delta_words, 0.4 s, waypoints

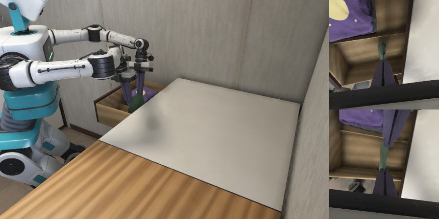R -186 604 1120, 16 99 1, 85 -14 -50, 3. L -139 605 1202, -6 92 -38, 89 -13 -45, 3. Base. Camera 1417, 0 51 86, 100 1 0

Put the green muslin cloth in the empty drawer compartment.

R left 1 down 7 near 1 tipaway 0 close 3 L right 1 down 5 tipaway 0 close 3 B500500500
